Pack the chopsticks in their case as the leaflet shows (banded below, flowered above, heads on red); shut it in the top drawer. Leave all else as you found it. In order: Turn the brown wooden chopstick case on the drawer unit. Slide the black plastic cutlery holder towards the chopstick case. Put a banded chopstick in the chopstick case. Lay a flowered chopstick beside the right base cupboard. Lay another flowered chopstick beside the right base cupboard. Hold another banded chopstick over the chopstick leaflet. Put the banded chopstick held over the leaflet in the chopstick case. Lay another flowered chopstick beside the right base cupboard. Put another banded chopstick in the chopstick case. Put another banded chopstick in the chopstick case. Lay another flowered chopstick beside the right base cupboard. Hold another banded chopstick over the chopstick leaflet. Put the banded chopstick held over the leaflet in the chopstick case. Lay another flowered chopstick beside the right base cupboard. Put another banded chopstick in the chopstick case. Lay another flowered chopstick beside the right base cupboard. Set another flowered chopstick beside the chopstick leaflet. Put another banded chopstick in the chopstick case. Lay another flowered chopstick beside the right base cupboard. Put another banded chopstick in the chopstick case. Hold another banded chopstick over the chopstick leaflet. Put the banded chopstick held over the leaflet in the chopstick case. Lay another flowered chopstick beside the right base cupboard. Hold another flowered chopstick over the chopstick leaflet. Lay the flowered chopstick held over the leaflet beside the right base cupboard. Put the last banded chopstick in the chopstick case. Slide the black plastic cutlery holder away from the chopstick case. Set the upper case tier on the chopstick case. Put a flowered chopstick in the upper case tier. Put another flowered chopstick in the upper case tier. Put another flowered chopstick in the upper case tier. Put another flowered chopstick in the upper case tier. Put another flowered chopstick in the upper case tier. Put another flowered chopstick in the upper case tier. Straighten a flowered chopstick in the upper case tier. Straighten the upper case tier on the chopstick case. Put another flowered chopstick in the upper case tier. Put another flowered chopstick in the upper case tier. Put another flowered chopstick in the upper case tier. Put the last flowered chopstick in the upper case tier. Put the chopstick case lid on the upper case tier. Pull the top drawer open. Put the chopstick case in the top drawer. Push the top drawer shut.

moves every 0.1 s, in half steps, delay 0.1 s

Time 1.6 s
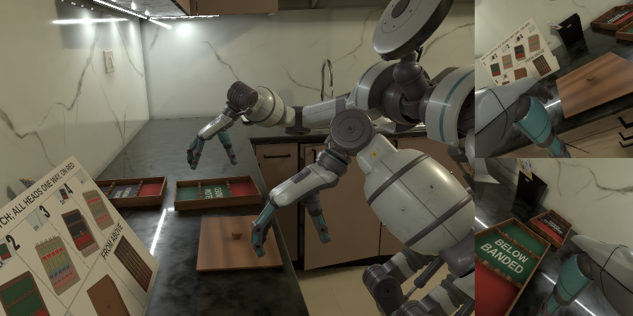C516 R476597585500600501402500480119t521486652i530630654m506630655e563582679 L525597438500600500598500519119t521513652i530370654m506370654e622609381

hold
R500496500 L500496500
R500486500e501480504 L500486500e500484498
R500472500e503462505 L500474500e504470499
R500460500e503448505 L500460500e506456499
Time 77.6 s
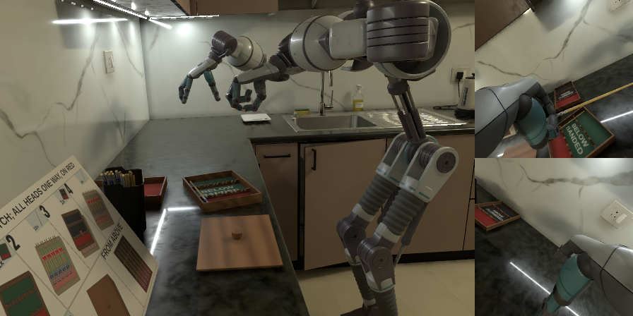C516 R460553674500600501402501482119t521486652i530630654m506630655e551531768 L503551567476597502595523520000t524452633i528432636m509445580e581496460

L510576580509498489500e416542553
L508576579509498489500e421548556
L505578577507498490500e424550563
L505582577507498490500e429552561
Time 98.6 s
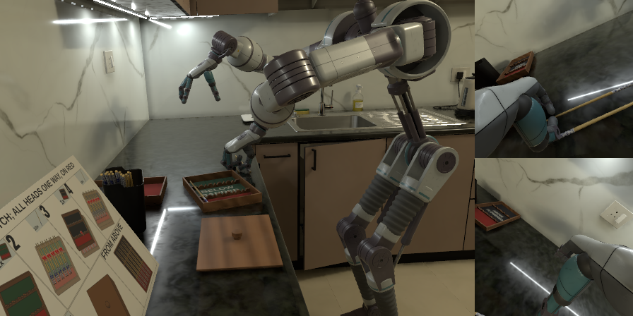C516 R460553674500600501402500482119t521486652i530630654m506630655e551531768 L496614613498599512596499527001t524457633i527427635m509445587e534520505

L500498500m500500503
L500484500m500500503
L500468500
L498450496499500502500e499464490
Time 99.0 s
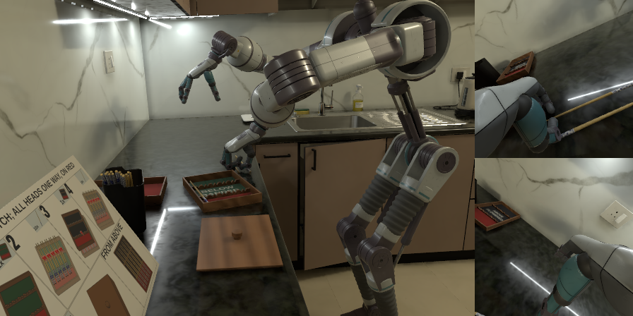C516 R460553674500600501402500482119t521486652i530630654m506630655e551531768 L496613613498599512596499527003t524458633i527425636m509446592e534520505

L495442485e503454485
L482440458493502503500e513444468
L470446428488504504500e527442451
L462450411484506506500e535440446
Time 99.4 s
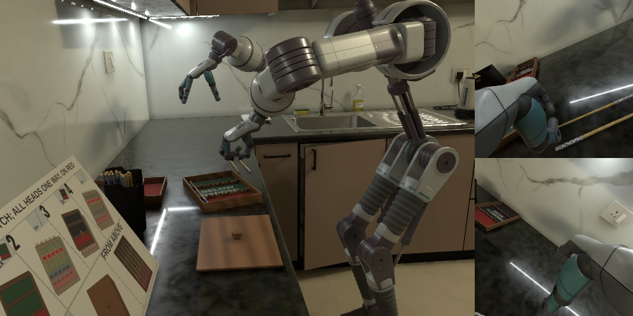C516 R460553674500600501402501482119t521486652i530630654m506630655e551531768 L495602609496599511596501527003t524459633i527425636m509446593e535511501

L462452408484506506500e538446448
L463454409484506506500e540446450
L462454408484504506500e542448451
L462454408482504505500e543452452
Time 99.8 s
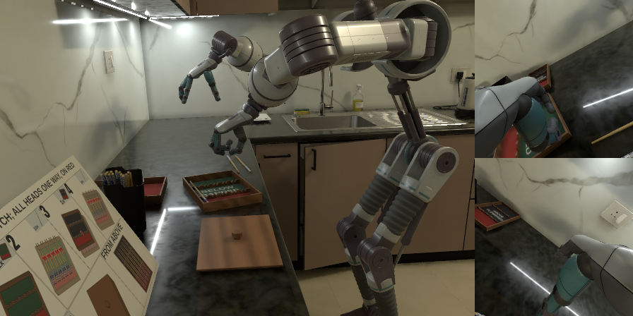C516 R460553674500600501402500482119t521486652i530630654m506630655e551531768 L487592590492600500597508522003t524459633i527425636m509446593e543500490

L462454408482504505500e543458459
L462454408482504505500e544458462
L462454408483504504500e543460466
L462458408483502504500e543464466
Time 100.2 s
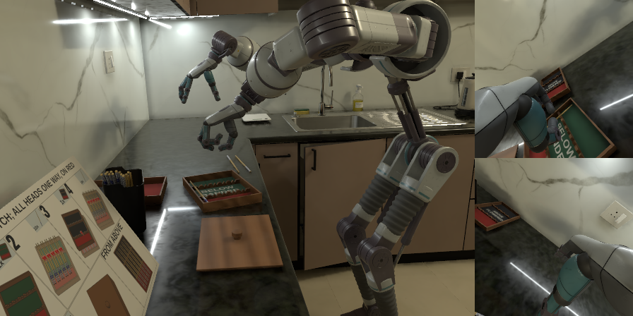C516 R460552674500600501402500482119t521486652i530630654m506630655e551531768 L479582570488599488597514518003t524459633i527425636m509446593e552490481

L460456407482502505500e542468468
L460458407482504505500e540472471
Re498504499 L463460407483504504500e540476471
L460456407483502504500e540472476
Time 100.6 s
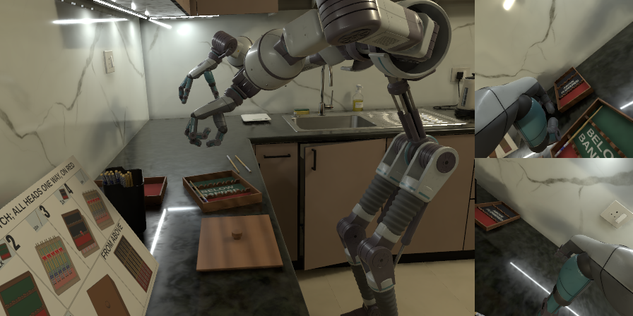C516 R460553674500600501402501482119t521486652i530630654m506630655e551531768 L470574551485596477597519513003t524459633i527425636m509446593e561483474

L458452406482502505500e537470479
L464468408482502502500
L460460407482502502500
L461462406482502502500e526486486
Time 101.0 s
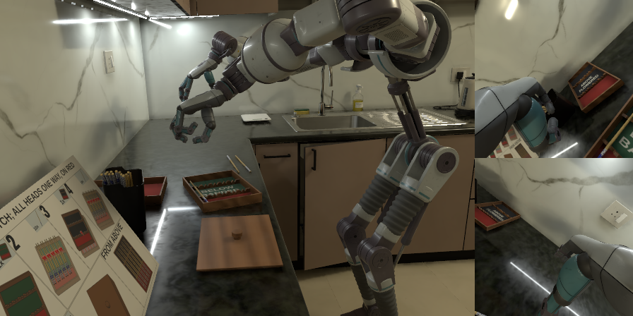C516 R460553674500600501402500482119t521486652i530630654m506630655e551531768 L462565531482592465597523509003t524458633i527425636m509446593e569479469

L459464405482502502500e523482491
L461462406482500502500e520486491
L461464406480500501500e520514484
L459464405480500501500
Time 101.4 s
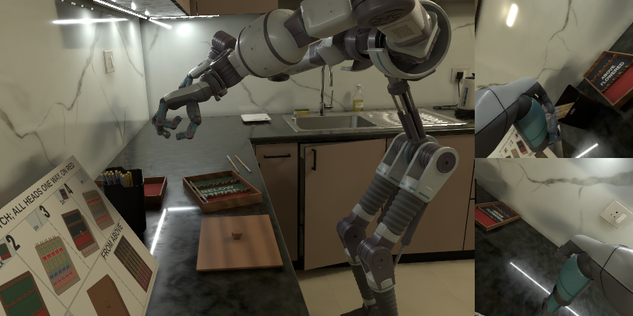C516 R460553674500600501402500482119t521486652i530630654m506630655e551531768 L454556511480587454597525505003t524458633i527425636m509446593e574476467

L460466403482500502500
L459464405482500502500
L458466406481500500500e502492501
L458466406481500500500e497486505
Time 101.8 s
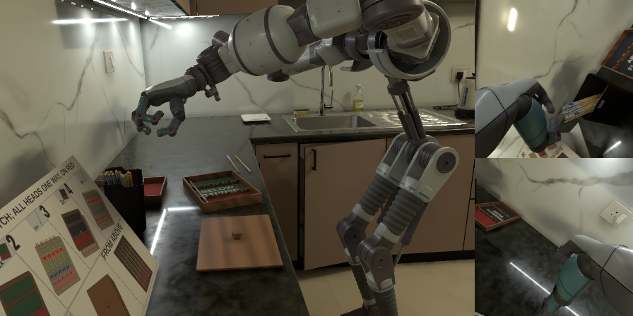C516 R460553674500600501402500482119t521486652i530630654m506630655e551531768 L445549490480580443597526501003t524458633i527425636m509446593e577478464

L459468409481500500500
L466474421483500501500e497514498
L473480435487498501500e496522495
L481488452490498501500e497514498
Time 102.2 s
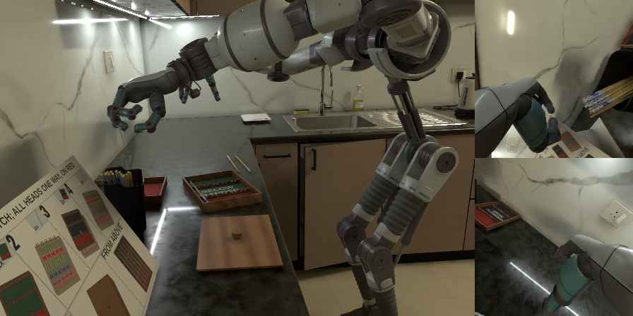C516 R460553674500600501402500482119t521486652i530630654m506630655e551531768 L437542471481572433597525499003t524458633i527425636m509446593e576477465

L486488467493500500500
L491494480
L495496490497500501500
hold
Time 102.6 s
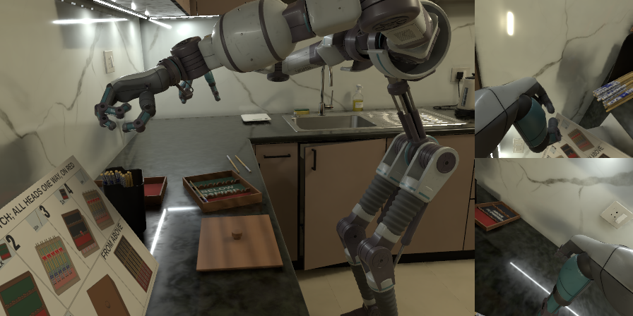C516 R460553674500600501402500482119t521486652i530630654m506630655e551531768 L434539463481569430597524498003t524458633i527425636m509446593e576478465

L498500499
hold
hold
L490522522503492492500
L478542545504486483500
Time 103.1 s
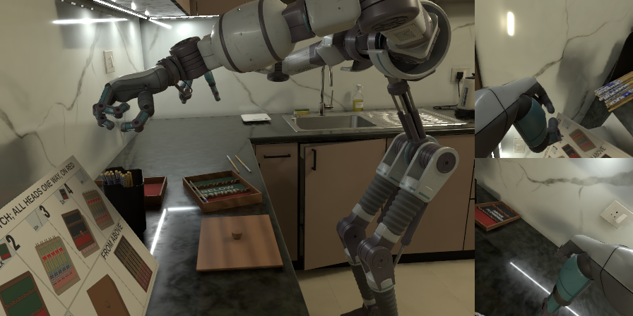C516 R460553674500600501402500482119t521486652i530630654m506630655e551531768 L433539463481568429597525498003t524458633i527425636m509446593e576479465

L468554560503482481500
L467552558503480481500e415500564
L476548549504484483500
L481532537501488487500
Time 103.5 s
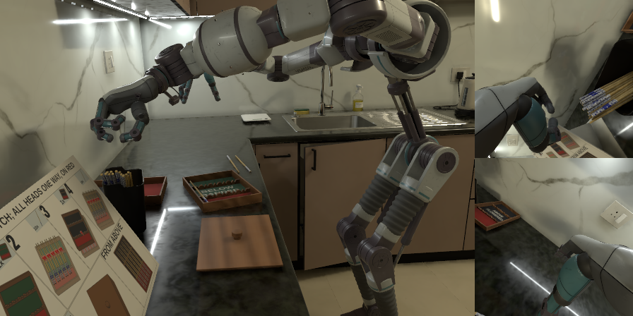C516 R460553674501600501402501482119t521486652i530630654m506630655e551531768 L429549473498571430599512510003t524459633i527425636m509446593e561479475

L490528527502490489500
L490516520502492494500
L494512513
L496508507501498498500
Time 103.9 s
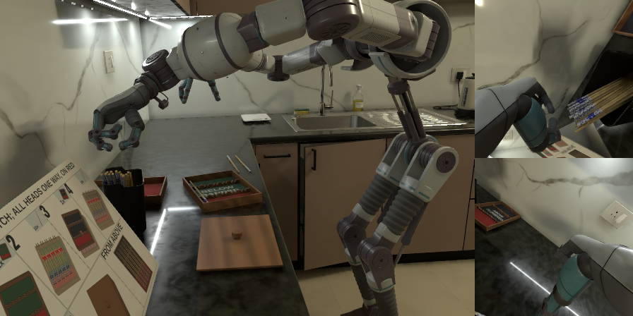C516 R460553674500600501402500482119t521486652i530630654m506630655e551531768 L426555479509572431598505518003t524459633i527425636m509446593e551481483

hold
L500500500
hold
hold
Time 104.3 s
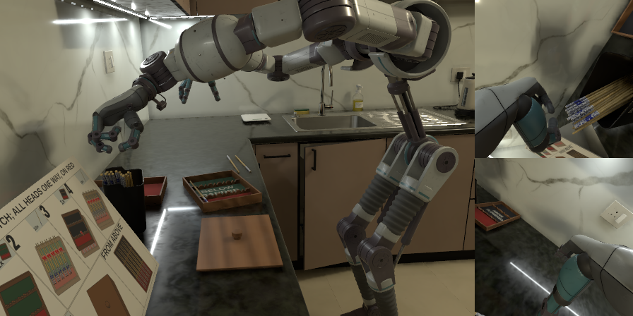C516 R460553674500600501402500482119t521486652i530630654m506630655e551531768 L426556480510572432598504519003t524459633i527425636m509446593e550482485

L507508504496510509500t500498500i500502500
L515516507494518520500i500502499
L523522508493524526500t500497499i500504499m500500497
L523522508493524529500t500501500i500501500m500499500e549516453
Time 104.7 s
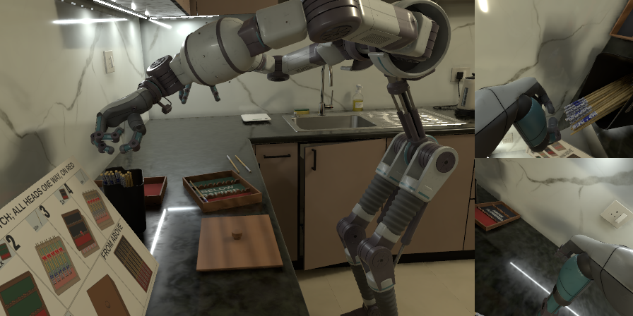C516 R460553674500600501402501482119t521486652i530630654m506630655e551531768 L426557481501571430599511512001t524457633i527426636m509446593e554483481

L523526508491524528500t500499499i500502499m500500499e546520458
L520526510493524526500t500500501i500500501m500500502
L518522509493524526500t500499500i500501500m500500501
L519526508493524526500t500498499i500503499m500500498
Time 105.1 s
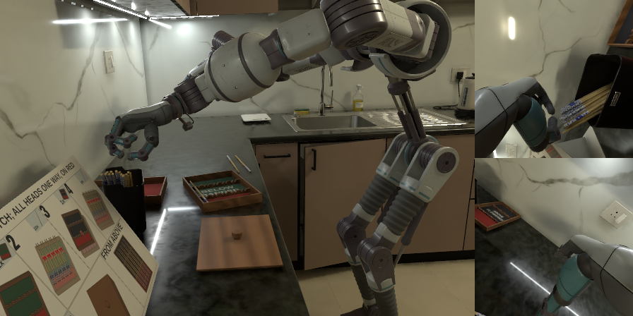C516 R460552674500600501402500482119t521486652i530630654m506630655e551531768 L430561483476565428595530495000t524456633i527428635m509446592e563487472

L520526506491524528500t500499500i500499500m500500501
L520526506493526529500i500499500m500500501
L520526506493526529500e538542475
L518526505491524528500
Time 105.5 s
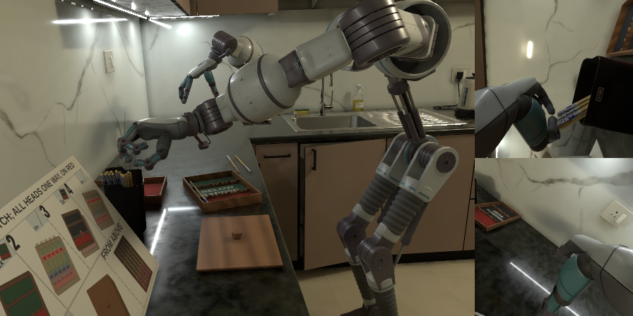C516 R460553674500600501402500482119t521486652i530630654m506630655e551531768 L433566485452555431586547478000t524455633i527428635m509446592e572496465

L518526509491524528500
L517528506491524528500
L513526501494522524500
L505524496495518518500
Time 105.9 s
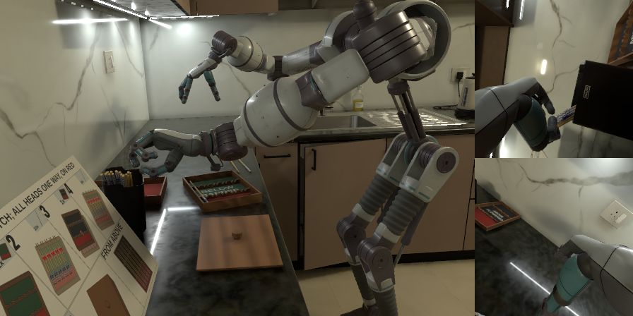C516 R460553674500600501402500482119t521486652i530630654m506630655e551531768 L436570486432540438570560462000t524455633i527428635m509446593e579504461

L494518491495510511500
L485514486
L480512483
L482510484e486500507
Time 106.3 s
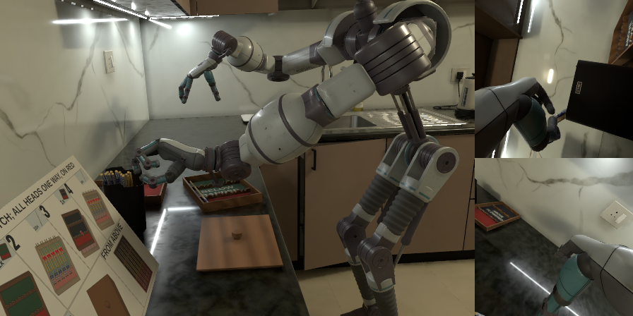C516 R460553674500600501402500482119t521486652i530630654m506630655e551531768 L435574485424532443562564455000t524455633i527428635m509446593e579509461

L489506488
hold
hold
hold
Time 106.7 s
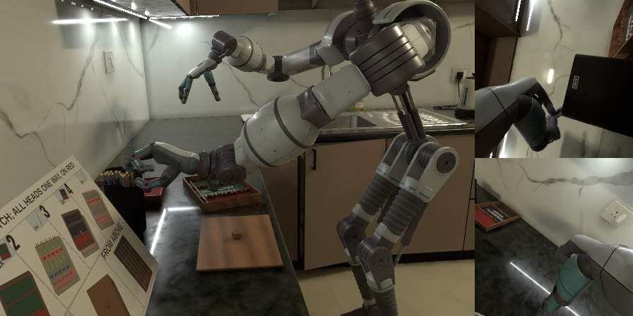C516 R460553674500600501402500482119t521486652i530630654m506630655e551531768 L432575482424532443561565455000t524455633i527428635m509446593e577509462

hold
Lt500499500i500501500
Lt500495500i500505500
hold
Li501505500
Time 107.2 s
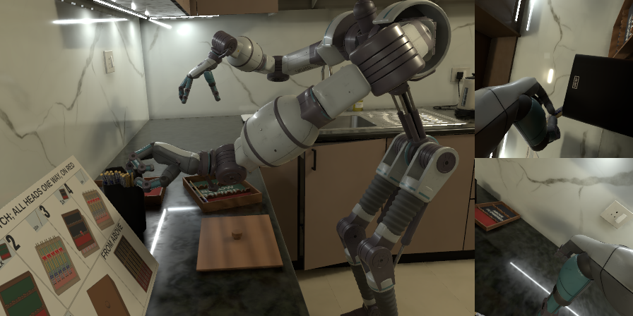C516 R460553674500600501402500482119t521486652i530630654m506630655e551531768 L432575483424532443561565455000t524454633i527429635m509446593e577509462

Lt500496500i501504500
Lt500499499i500502499m500500499
Lt500497498i500503498m500501496
Lt500497498i500504498
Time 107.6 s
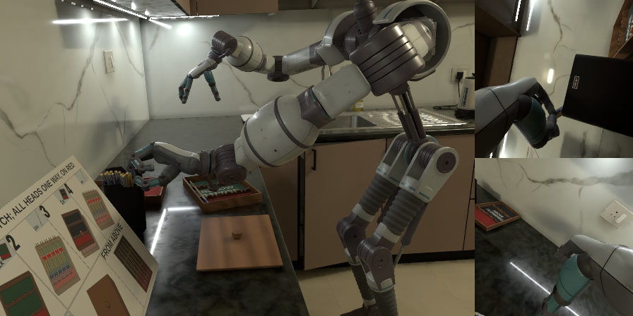C516 R460553674500600501402500482119t521486652i530630654m506630655e551531768 L432575483424532443561565455000t524450633i528433636m509446593e577509462

Lm500500496
Lm500500496
L503492495t501497499m500500496
L506486487m500500496
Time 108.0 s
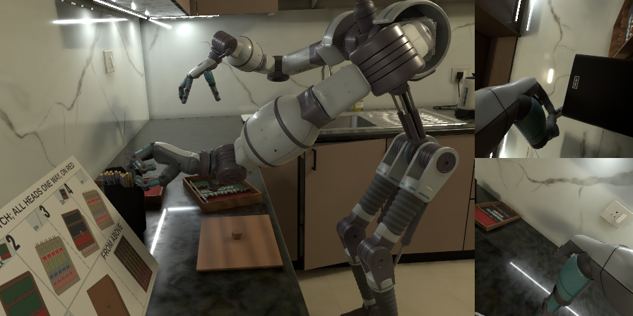C516 R460553674500600501402500482119t521486652i530630654m506630655e551531768 L432575482424532443561565455000t524450633i528434635m509446588e577509462

L508480481t500498499i500501499m500500497
L509478479m500499498
L511468472501498498500t500499499m500499500
L514458464503496495500e533472483
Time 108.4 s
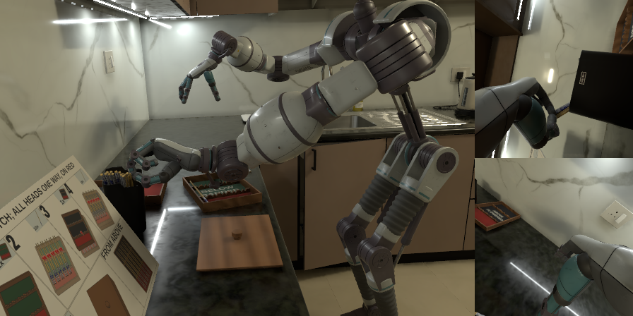C516 R460553674500600501402500482119t521486652i530630654m506630655e551531768 L434571479424532443561565455000t524450633i528434635m509446584e581508460

L516448453504494493500m500500501e538464482
L516444453502494494500m500500501
L516454458502494494500
L513464465502496494500m500500501
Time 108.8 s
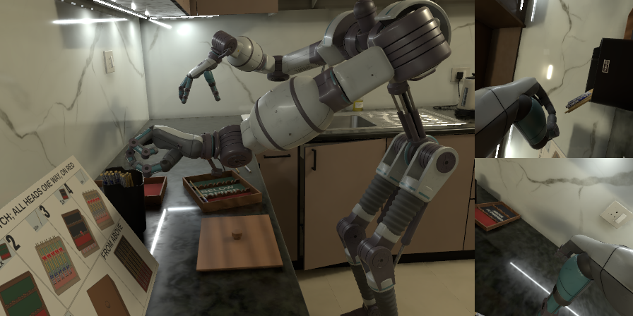C516 R460553674500600501402500482119t521486652i530630654m506630655e551531768 L437561470428535440565563458000t524451633i528434635m509445584e588502457

L507472474502496497500
L505478482501496498500
L501488491
L500492496
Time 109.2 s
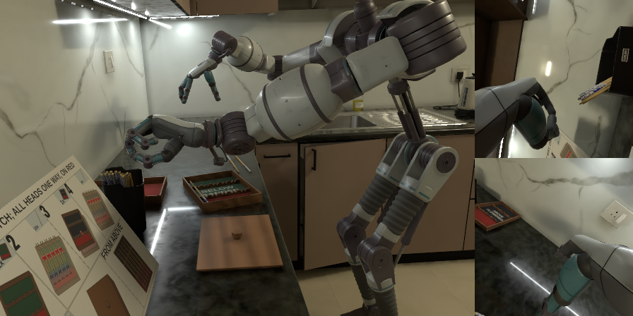C516 R460553674500600501402500482119t521486652i530630654m506630655e551531768 L439555464431538439568561461000t524451633i528434635m509445585e594499455

hold
L501498498
hold
hold
L493486500502492489500
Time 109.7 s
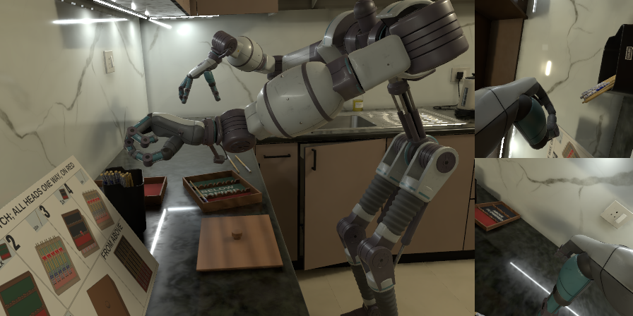C516 R460553674500600501402500482119t521486652i530630654m506630655e551531768 L439554464431538439569561461000t524451633i528434635m509445585e594499454

L487474499507484478500t500501500i500499500m500500502
L483462501507480474500t500505500i499494500m500500503e476460511
L484468502507478474500t500508500i499491500
L486468500507478474500m500500503
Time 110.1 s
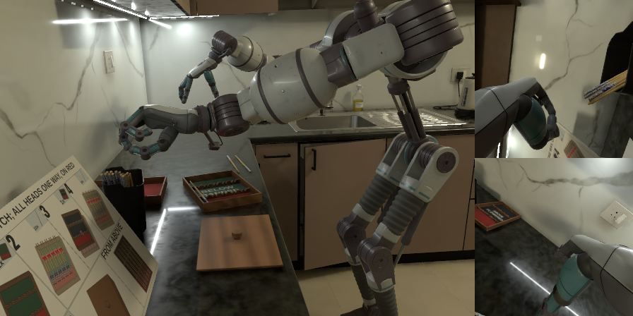C516 R460553674500600501402500482119t521486652i530630654m506630655e551531768 L437551463441547434578554469000t524452633i527432635m509445587e591494456

L484468499509478472500t500504501m500500503
L485468497509478472500m500500505e461458523
L486468500507480474500e461470523
L487472501505482477500i500501500
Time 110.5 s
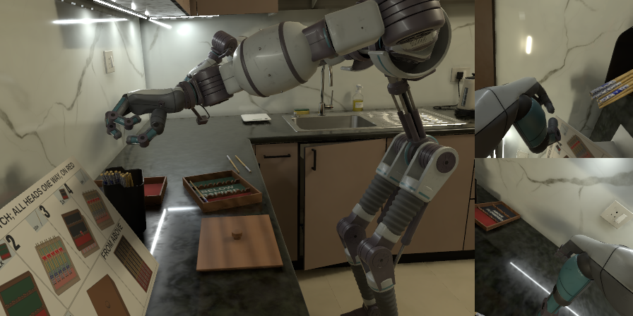C516 R460553674500600501402500482119t521486652i530630654m506630655e551531768 L435544463461560430590540484003t524459633i527425635m509446591e584485460

L488474500505486482500
L493486500504490486500
L496490500504492491500
L496490500502494494500
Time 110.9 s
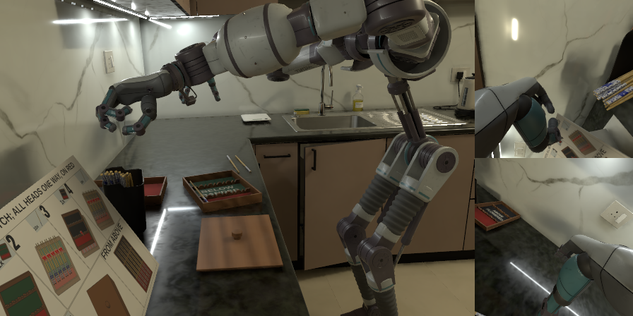C516 R460553674500600501402501482119t521486652i530630654m506630655e551531768 L434540463477567429596527495003t524459634i527425635m509445593e577480464

hold
hold
L500500500
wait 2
L488522523503492492500
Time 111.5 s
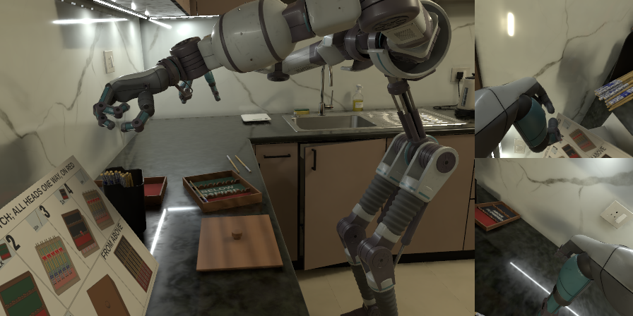C516 R460553674500600501402500482119t521486652i530630654m506630655e551531768 L433539463481568429597525498003t524459634i527425635m509445593e576478465

L476542544504484483500
L468556560504482479500e413496560
L469554559503482481500
L476546549504484483500
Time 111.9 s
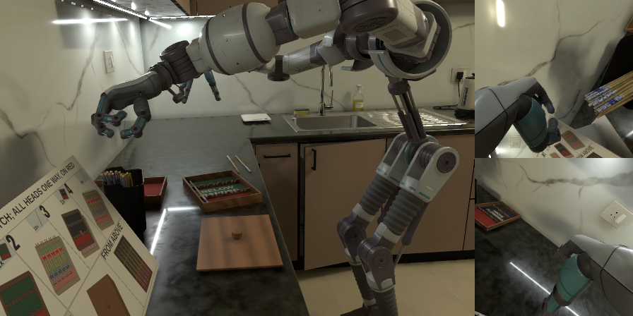C516 R460553674500600501402500482119t521486652i530630654m506630655e551531768 L430546470493571430599516506003t524459634i527425635m509445593e565478473

L483532537503486488500
L488524526502490489500
L492520519502492494500
L492510512500496496500
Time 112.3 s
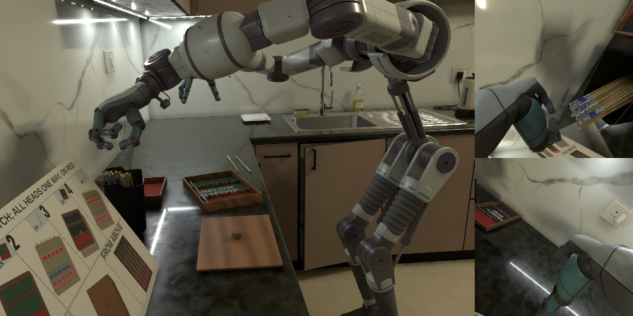C516 R460553674500600501402500482119t521486652i530630654m506630655e551531768 L427554478507572431599506516003t524459634i527425635m509445593e552481482

L495508508
hold
L501502498500498500500
L501500498
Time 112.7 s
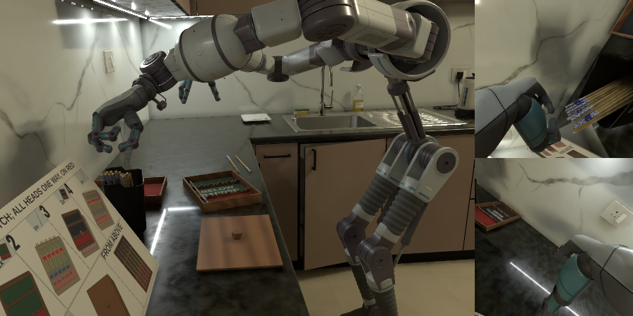C516 R460553674500600501402501482119t521486652i530630654m506630655e551531768 L425556480510572431598503518003t524459634i527425635m509445593e550481485

hold
L502500501499502502500t500498499i500501500
L510504499498510511500m500500499
L518506498497520519500t501496499i501503499m500500497e548498455
